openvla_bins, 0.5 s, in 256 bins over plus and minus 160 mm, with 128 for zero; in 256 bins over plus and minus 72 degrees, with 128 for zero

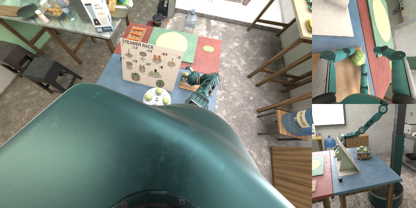R 244 -245 847, -22 -59 78, 77 -59 -23, 55, tips 0 -36 152, 31 18 152, -32 18 152. Base. Head 37 70. Camera 761, 0 -35 -94

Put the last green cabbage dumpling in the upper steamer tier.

127 126 131 128 128 128 80 128 130 129 126 126 129 128 128 129 128 128 128 128 128
